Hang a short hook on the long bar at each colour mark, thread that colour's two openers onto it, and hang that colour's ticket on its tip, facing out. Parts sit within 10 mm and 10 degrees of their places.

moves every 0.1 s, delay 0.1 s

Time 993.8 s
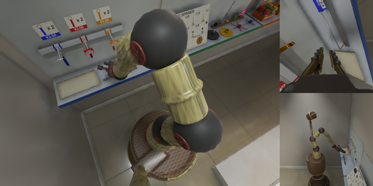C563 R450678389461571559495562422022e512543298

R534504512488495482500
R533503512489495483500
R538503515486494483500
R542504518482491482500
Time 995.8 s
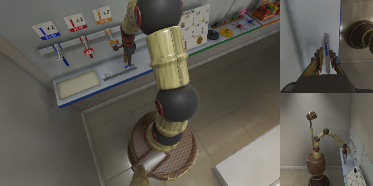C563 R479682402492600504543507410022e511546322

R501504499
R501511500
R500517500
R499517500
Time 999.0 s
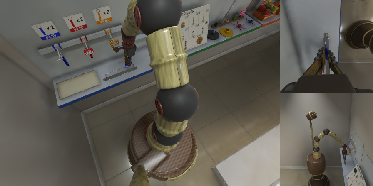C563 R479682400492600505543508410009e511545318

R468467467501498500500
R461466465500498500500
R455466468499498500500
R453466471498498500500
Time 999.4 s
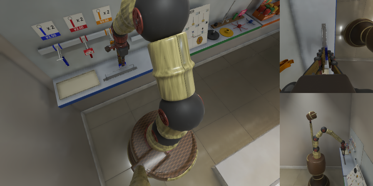C563 R466668388492600506545509411009e510538306

R451467475
R449466477497499501500
R448466479496499500500
R448467480
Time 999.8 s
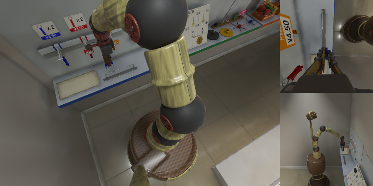C563 R445655378493600503547506412008e506537301

R448468481497499500500
R448467481
R447467482497500500500
R446468483498501500500
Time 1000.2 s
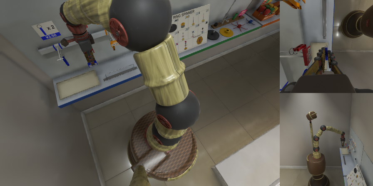C563 R424642370494600500548503412008e498537301

R446470486498502500500
R447472489498502500500
R453477493499502500500
R461483497499503500500
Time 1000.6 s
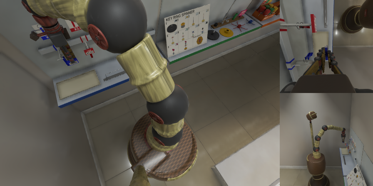C563 R400630364496600498545500411008e486541303

R474488499
R485492500
R494495500
hold
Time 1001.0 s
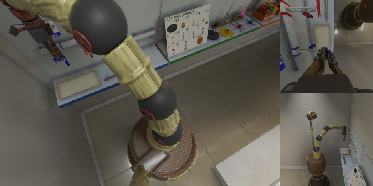C563 R392627364496600497544500410008e481544305

hold
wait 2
R502498500
R503498501
hold
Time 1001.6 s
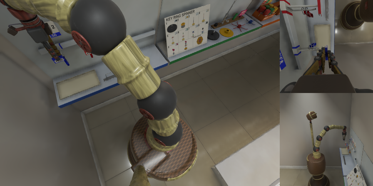C563 R391627364495600497544500410008e481544305

hold
hold
hold
R501499502501501501500
R501500504
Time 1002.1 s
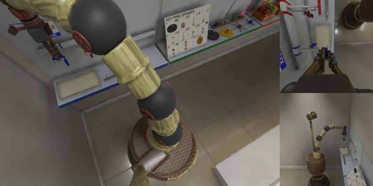C563 R392627365495600498543500410008e481544306

R501501504
R500501504
R499501505
R500500505
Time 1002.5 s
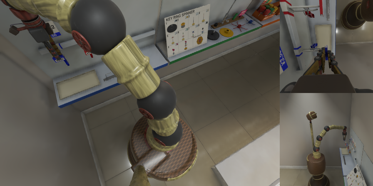C563 R391628367495600498543501410008e480545307

R501500504
R501501504
R501502502
R501504501
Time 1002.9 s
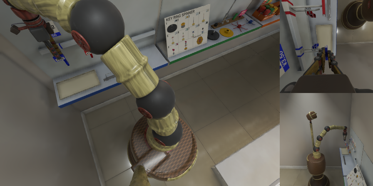C563 R390629368494600498543501410008e479546308

R501504499
R501504499
R502503499
R502504500
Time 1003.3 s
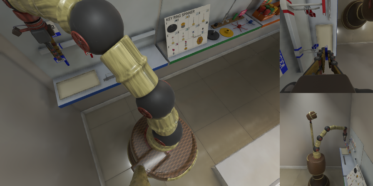C563 R390632368495600498543501410008e479546308

R502504500
R501504500
R501503500
R502503500
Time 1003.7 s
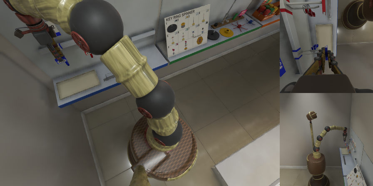C563 R390634368495600498543501410008e479547308

R502503500
R502503500
R502503499
hold
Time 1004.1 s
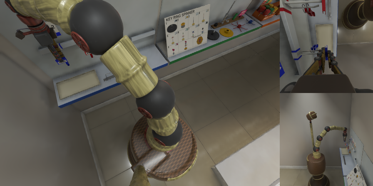C563 R390635369494600499543501410008e478547308

R501498500
hold
R502499500
hold
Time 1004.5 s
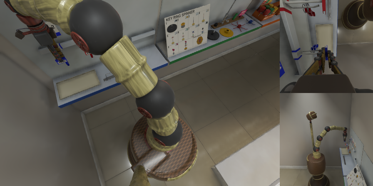C563 R390635368494600498543501410008e478547308

hold
hold
hold
R501499500500500500514
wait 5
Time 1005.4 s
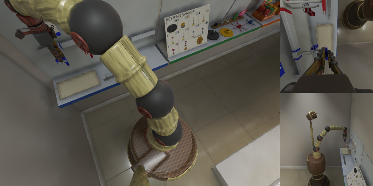C563 R390635369495600498543501410012e478547308

R502498500
hold
R502496500
R502490500
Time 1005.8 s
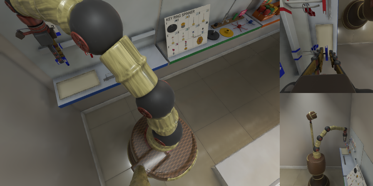C563 R390635369495600498543501410022e478547308

R502483499500500500538
R504475494
R508471486
R515473471
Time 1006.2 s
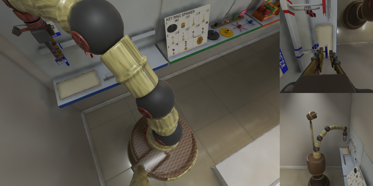C563 R391628367495600498543501410023e481544306

R521479459
R522487457
R519492464
R514497475
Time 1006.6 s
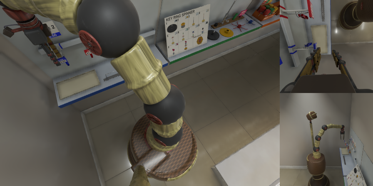C563 R398621353494600499543502410053e491537296

R509498484
R505499492
R503498496
hold
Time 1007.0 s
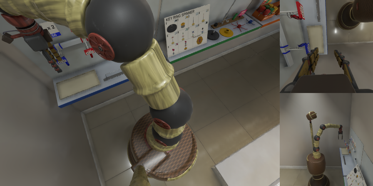C563 R400621347495600499543501410060e494535293

hold
hold
hold
hold
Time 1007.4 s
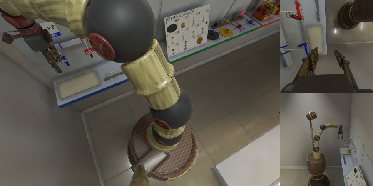C563 R401621346495600498543501410060e494535293

hold
hold
hold
hold
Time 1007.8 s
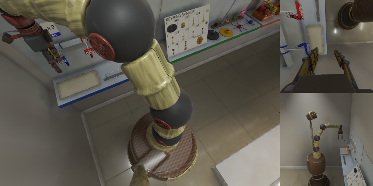C563 R401621346495600498543501410060e494535293

hold
hold
hold
hold
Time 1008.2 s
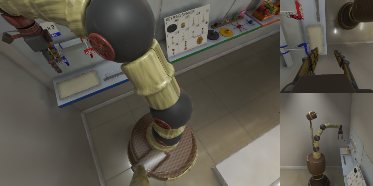C563 R401621346495600498543501410060e494535293

done
